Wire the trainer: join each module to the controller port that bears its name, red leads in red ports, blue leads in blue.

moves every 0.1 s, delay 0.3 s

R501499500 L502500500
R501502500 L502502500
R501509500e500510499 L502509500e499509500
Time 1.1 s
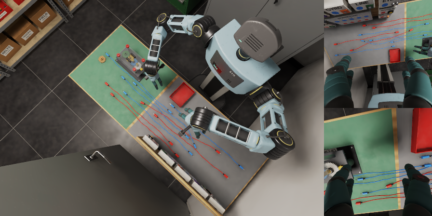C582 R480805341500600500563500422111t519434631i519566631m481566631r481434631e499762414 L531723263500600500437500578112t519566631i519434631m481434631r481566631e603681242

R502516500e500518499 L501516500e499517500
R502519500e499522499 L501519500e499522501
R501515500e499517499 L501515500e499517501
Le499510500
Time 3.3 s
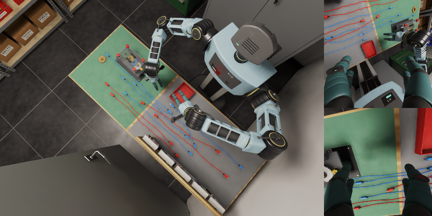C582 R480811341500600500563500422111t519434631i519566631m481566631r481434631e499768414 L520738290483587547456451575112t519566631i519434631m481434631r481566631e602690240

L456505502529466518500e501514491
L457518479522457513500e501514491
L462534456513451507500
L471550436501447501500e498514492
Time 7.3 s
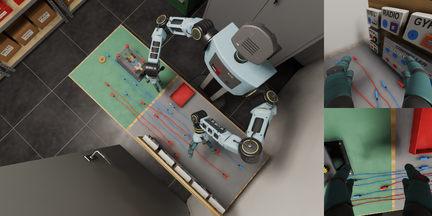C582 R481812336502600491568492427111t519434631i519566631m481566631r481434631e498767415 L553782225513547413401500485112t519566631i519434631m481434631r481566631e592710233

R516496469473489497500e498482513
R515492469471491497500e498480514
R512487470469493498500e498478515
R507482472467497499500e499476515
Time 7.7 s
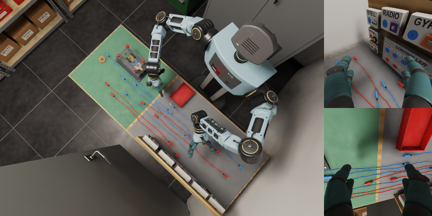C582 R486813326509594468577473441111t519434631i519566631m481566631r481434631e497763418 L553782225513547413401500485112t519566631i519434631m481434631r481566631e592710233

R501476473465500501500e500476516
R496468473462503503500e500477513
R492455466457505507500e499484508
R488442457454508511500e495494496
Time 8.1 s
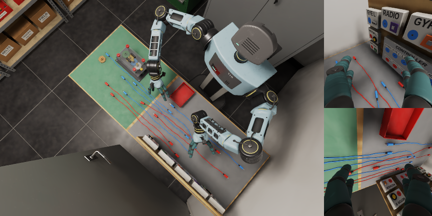C582 R490809315514577438580454461111t519434631i519566631m481566631r481434631e497756423 L553782225513547413401500485112t519566631i519434631m481434631r481566631e592710233

R484436451456511516500e490506485
R479440452463516519500e487511476
R475453457475521522500e485513470
R470472466489526523500e483510465
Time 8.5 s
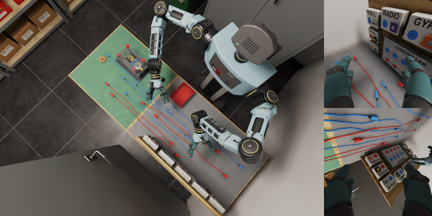C582 R487792302506539408582446482111t519434631i519566631m481566631r481434631e496750426 L553781225513547413401500485112t519566631i519434631m481434631r481566631e592710233

R469495475505528523500e482506462
R473516484520527523500e482502461
R481534493534523522500
R491546503547516522500
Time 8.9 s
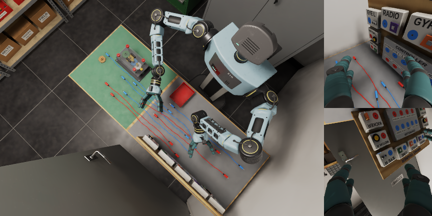C582 R477777287477510403589462475111t519434631i519566631m481566631r481434631e491753417 L553782225513547413401500485112t519566631i519434631m481434631r481566631e592710233

R502551512557507523500
R511547520564497524500e484479457
R517537525567488525500e485473456
R517523529568480526500e487466456
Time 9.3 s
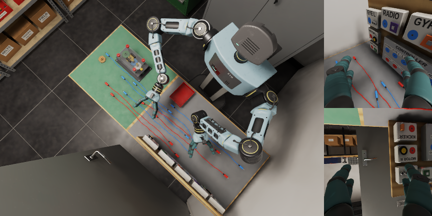C582 R469788286449534421584502446111t519434631i519566631m481566631r481434631e486753404 L553782225513547413401500485112t519566631i519434631m481434631r481566631e592710233

R513510534568476527500e489459459
R506500540568474526500e493456461
R499492545567475523500e496454464
R493485548565478520500e501456468
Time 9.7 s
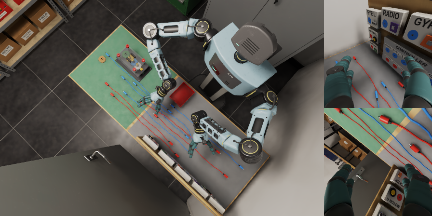C582 R474801294441565452579559483111t519434631i519566631m481566631r481434631e481745391 L553782225513547413401500485112t519566631i519434631m481434631r481566631e592710233

R489479549562482517500e503458473
R488474548558486515500e505461477
R487471545552489512500e507464480
R488470541547492509500e508469483
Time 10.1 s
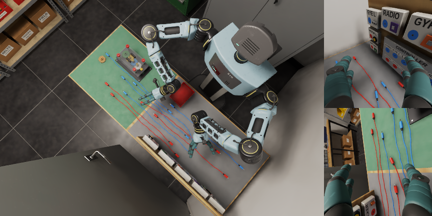C582 R473799310430571488555564553111t519434631i519566631m481566631r481434631e479730380 L553782225513547413401500485112t519566631i519434631m481434631r481566631e592710233

R490471536540495507500e508472487
R492474530533498505500e507477490
R494478523526499504500e506483491
R497484516518500503500e505488492
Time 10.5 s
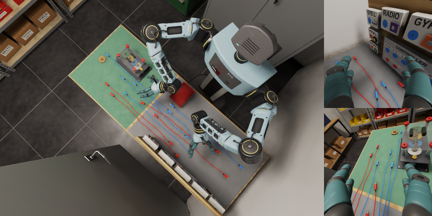C582 R468789326421559517539527588111t519434631i519566631m481566631r481434631e481717374 L553782225513547413401500485112t519566631i519434631m481434631r481566631e592710233

R499490509511500502500e503494495
Re502497496
hold
hold
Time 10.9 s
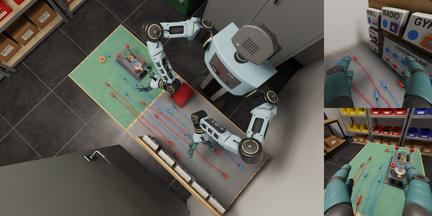C582 R466782333418548531536502593111t519434631i519566631m481566631r481434631e483711371 L553782225513547413401500485112t519566631i519434631m481434631r481566631e592710233

hold
hold
hold
R501499501
R502499502
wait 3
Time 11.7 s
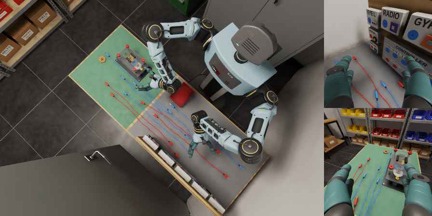C582 R466782334418547532536500593111t519434631i519566631m481566631r481434631e483710370 L553782225513547413401500485112t519566631i519434631m481434631r481566631e592710233

hold
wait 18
B502494505
B505483515
B509471527
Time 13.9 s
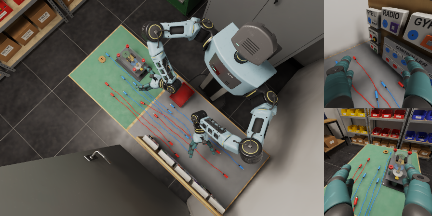C582 R466782334418547532536500593111t519434631i519566631m481566631r481434631e483710371 L553782225513547413401500485112t519566631i519434631m481434631r481566631e592710233

B513460536
B516451544
B518445549
B519442552
